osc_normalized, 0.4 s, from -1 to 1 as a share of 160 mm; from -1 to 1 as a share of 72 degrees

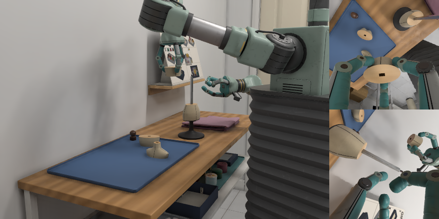R 464 77 1052, 35 94 0, 0 0 100, 10, tips 0 0 147, 16 10 108, -17 10 108. L 434 281 1144, -5 -2 -100, 18 -98 1, 46, tips 0 26 145, 25 -16 146, -32 -19 147. Base. Camera -539 1095 1228, 77 -61 -19, -62 -78 -1

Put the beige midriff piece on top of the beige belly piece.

[0.000, -0.003, 0.000, 0.000, 0.000, 0.000, 0.86, 0.000, 0.000, 0.000, 0.000, 0.000, 0.000, 0.000, 0.000, 0.000, 0.240, -0.582, 0.021, 0.001, 0.017, 0.140, 0.57, 0.000, 0.000, 0.000, -0.008, 0.004, -0.003, 0.000, 0.000, 0.000, 0.000, 0.000, 0.000]
